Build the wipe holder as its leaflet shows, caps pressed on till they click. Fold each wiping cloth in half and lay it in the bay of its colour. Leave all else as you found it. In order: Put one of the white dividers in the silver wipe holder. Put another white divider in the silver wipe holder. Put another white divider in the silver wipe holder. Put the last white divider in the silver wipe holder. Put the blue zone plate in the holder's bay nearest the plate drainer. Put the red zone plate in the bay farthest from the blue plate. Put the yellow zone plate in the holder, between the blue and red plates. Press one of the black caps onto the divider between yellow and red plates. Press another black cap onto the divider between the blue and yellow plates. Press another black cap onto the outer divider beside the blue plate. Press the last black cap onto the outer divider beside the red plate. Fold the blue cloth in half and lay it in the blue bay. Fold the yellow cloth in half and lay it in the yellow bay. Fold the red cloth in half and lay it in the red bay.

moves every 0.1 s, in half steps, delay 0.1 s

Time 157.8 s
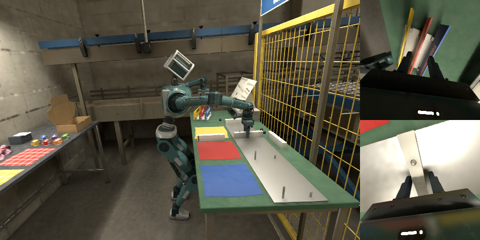C517 R615639561502600500502500600044e552561524 L559606722500600499598500479042e503572768

R499466499501498504500
R496442499500494503500
R489428500500486500500
R480446500501474499500
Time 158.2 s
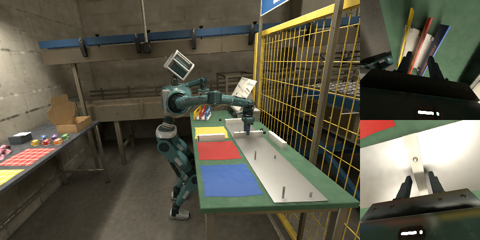C517 R615632561500600500500500600044e550559524 L559606722500600499598500479042e503572768

R476478499500466500500e480486486
R473494499501464501500
R472496500501464501500
R472496500500464500500
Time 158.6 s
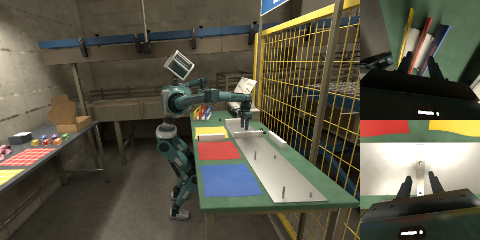C517 R610624560500600501477499597044e546555520 L559606722500600499598500479042e503572768

R470496499500464500500
R470496499500464500500
R472496500500464500500
R472496500501464501500
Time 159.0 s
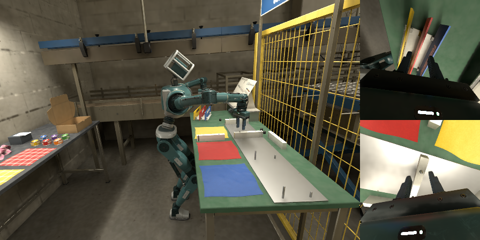C517 R603623560500600501451499587044e542556517 L559606722500600499598500479042e503572768

R472496500501464501500e482496487
R472496500500464500500
R472496500500464500500
R470496499501464501500
